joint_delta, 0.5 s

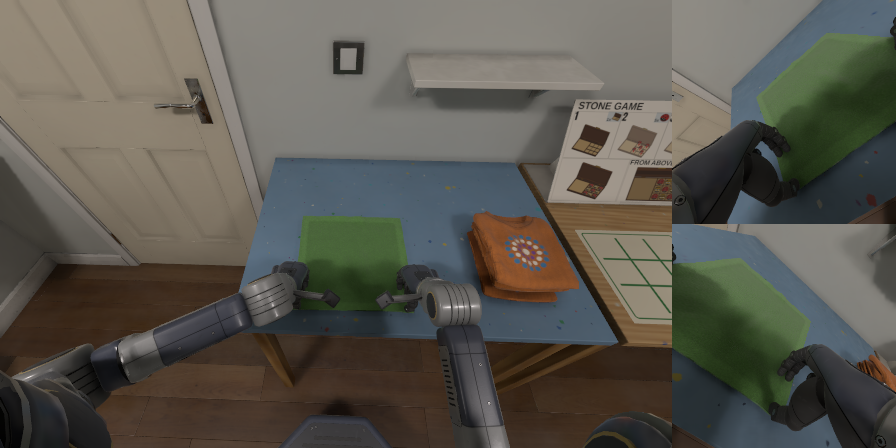R joints 26 -7 -31 110 -4 -67 1, 429 -154 817, 1 1 -100, 100 6 1, 40, tips 15 19 124, 24 74 125, 6 74 125, -10 40 66, -21 39 59. L joints 56 41 -110 109 6 -73 63, 426 102 817, 0 1 -100, -100 5 0, 40, tips 15 -19 124, 24 -74 125, 6 -74 125, -10 -40 66, -21 -40 59. Torso joints 603. Base. Camera 109 3 1460, 64 2 -76, 4 -100 0

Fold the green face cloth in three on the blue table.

R500501500492500505501501t500500501i499501501m500501500r500500500l500500500 L500498498492499506500501t500500500i500500500m500501500r500500500l499500500 B500500500
